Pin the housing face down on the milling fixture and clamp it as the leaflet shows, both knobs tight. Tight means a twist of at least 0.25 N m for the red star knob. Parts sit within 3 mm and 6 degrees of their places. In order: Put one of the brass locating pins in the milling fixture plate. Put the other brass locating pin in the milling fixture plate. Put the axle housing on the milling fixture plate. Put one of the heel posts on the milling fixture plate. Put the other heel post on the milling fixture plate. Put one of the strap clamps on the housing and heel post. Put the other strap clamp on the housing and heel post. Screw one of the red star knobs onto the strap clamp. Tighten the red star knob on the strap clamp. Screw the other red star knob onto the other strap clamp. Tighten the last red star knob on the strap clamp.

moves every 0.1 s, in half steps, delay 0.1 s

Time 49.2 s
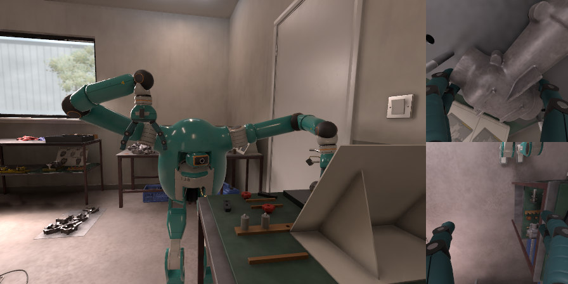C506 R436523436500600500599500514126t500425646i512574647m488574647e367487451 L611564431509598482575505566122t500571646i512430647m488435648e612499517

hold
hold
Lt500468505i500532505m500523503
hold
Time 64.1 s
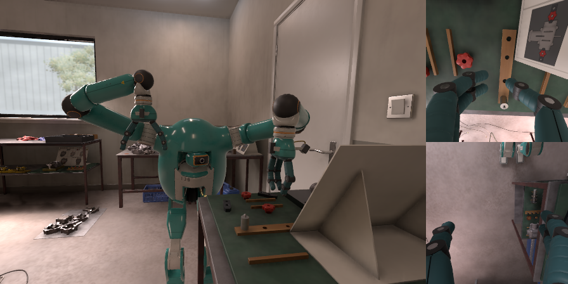C506 R436523436500600500599500514126t500425646i512574647m488574647e367487451 L545548394500600500514500401026t500522646i512479647m488479646e582500460

L402528462501500502500
L420526468
L443524478
L469514489
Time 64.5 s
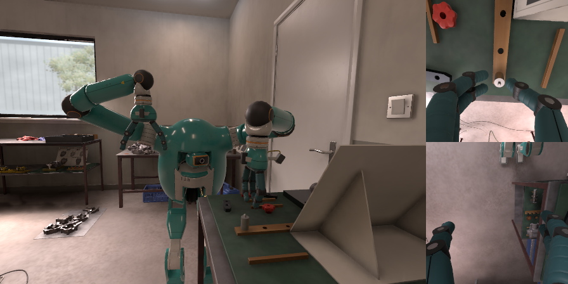C506 R436523436500600500599500514126t500425646i512574647m488574647e367487451 L525554386500600501514501401026t500522646i512479647m488479646e566503450

hold
hold
L500500500
L500504500
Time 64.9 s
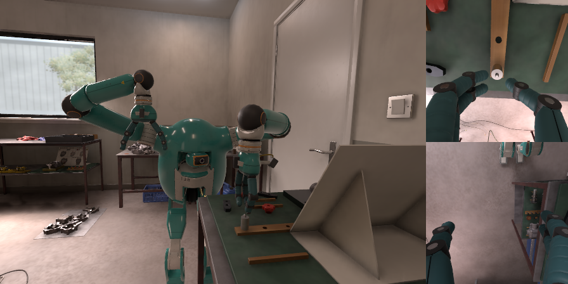C506 R436523436500600500599500514126t500425646i512574647m488574647e367487451 L521555385500600500514500401026t500522646i512479647m488479646e562504448

L501522497
L504538494
L502542495
L502534499
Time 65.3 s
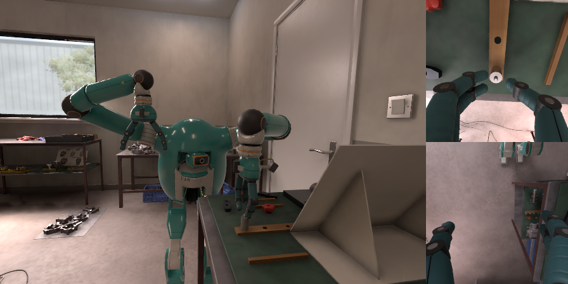C506 R436523436500600500599500514126t500425646i512574647m488574647e367487451 L521560384500600500514500401026t500522646i512479647m488479646e563506448

L500524500
L500516500
hold
hold
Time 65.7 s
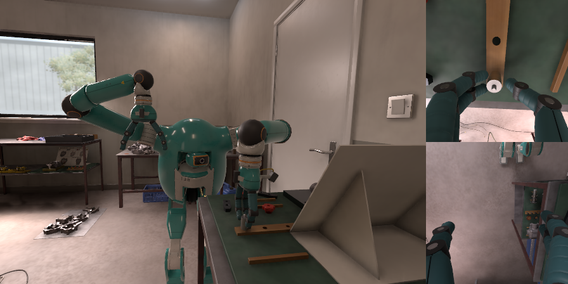C506 R436523436500600500599500514126t500425646i512574647m488574647e367487451 L521565384500600500514500401026t500522646i512479647m488479646e563509447

hold
Lt500495500i500505500m500504500
hold
Lt500495500i500505500m500504500
Lt500495500i500505500m500504500
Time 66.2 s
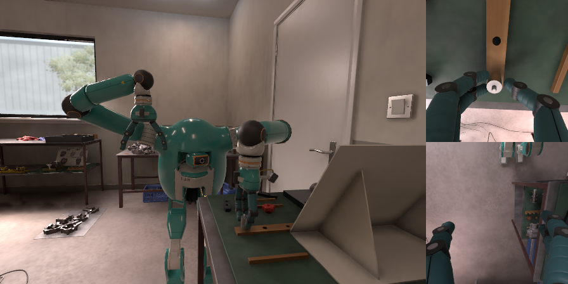C506 R436523436500600500599500514126t500425646i512574647m488574647e367487451 L521566384500600500514500401020t500519646i512482647m488481646e563509447

Lt500495500i500505500m500504500
Lt500499500i500502500m500499500
Lt500496498i500503499m500503499
Lt500492496i500506497m500506498
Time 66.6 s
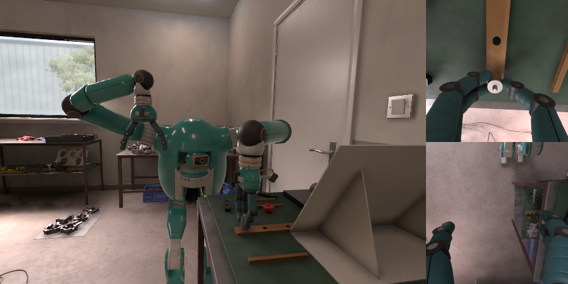C506 R436523436500600500599500514126t500425646i512574647m488574647e367487451 L521565384500600500514500401015t500516646i512485647m488482647e563509447

Lt500490496i500507497m500508498
Lt500493497i500505498m500506498
L503488503
L509468505500498500500
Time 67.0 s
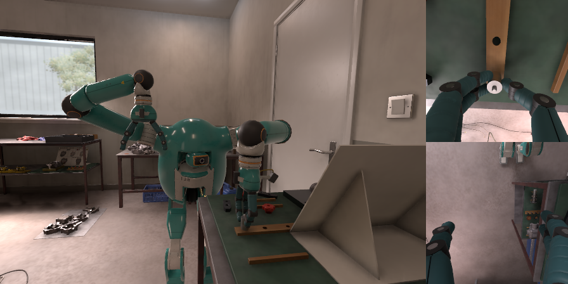C506 R436523436500600500599500514126t500425646i512574647m488574647e367487451 L521565384500600500514500401013t500514645i512486646m488483647e563509447

L528456516500494500500
L556462536500490500500
L578472548500488500500t500492497i500505498m500507497
L585480554502488499500t500491497i500506498m500508497
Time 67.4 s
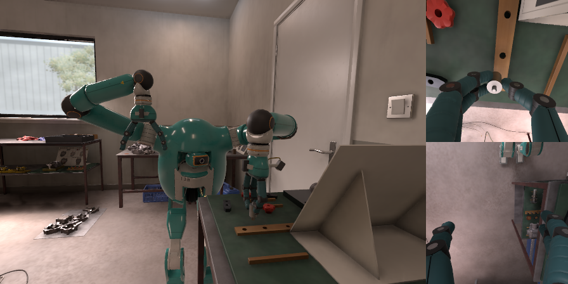C506 R436523436500600500599500514126t500425646i512574647m488574647e366487451 L530557390500600499519500402013t500514645i512486646m488483646e570505451

L586486556502486499500t500491496
L587492555502486499500
L587494553500486500500m500508497
L584496552500486500500e560490566
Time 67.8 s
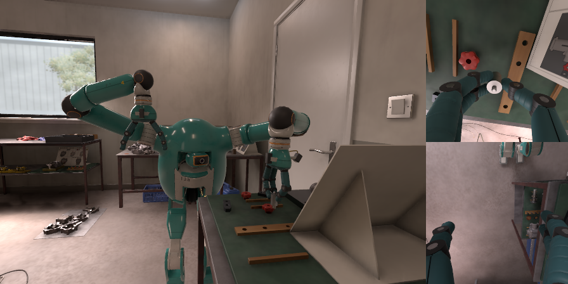C506 R436523436500600500599500514126t500425646i512574647m488574647e366487451 L549555402500600500529500404012t500514645i512486646m488483646e587503464

L585498554502486499500e555490570
L585500554502486499500e548490569
L587504553502488499500
L587500553500488500500
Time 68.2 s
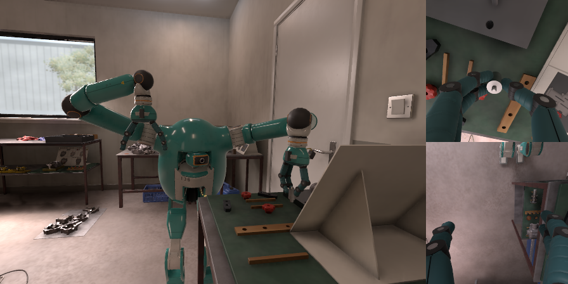C506 R436523436500600500599500514126t500425646i512574647m488574647e366487451 L568555413500600500539500408012t500514645i512486646m488483646e600501480

L576506549500488500500
L558510537500490500500
L538508523502494499500
hold
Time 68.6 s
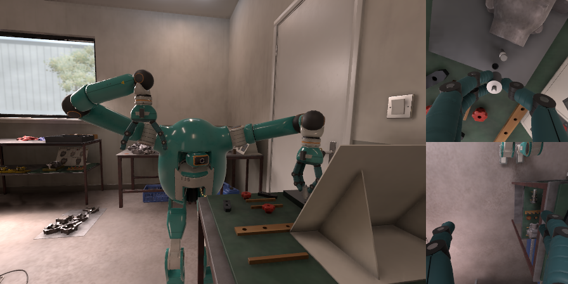C506 R436523436500600500599500514126t500425646i512574647m488574647e366487451 L583557423500600499546500411012t500514645i512486646m488483646e607500494

L503500501
hold
hold
L502512499501500502500
L503522501502498504500
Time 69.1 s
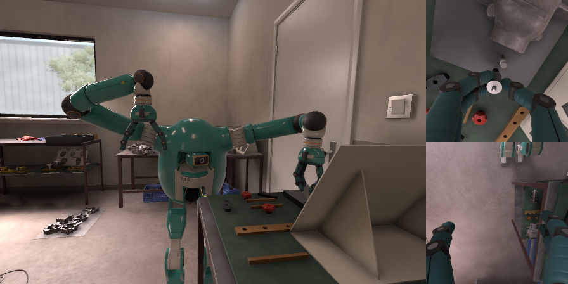C506 R436523436500600500599500514126t500425646i512574647m488574647e366487451 L584557423500600500546500411012t500514645i512486646m488483646e608500495

L503522501503500503500
L502516499501500502500
L500516500
L500514500
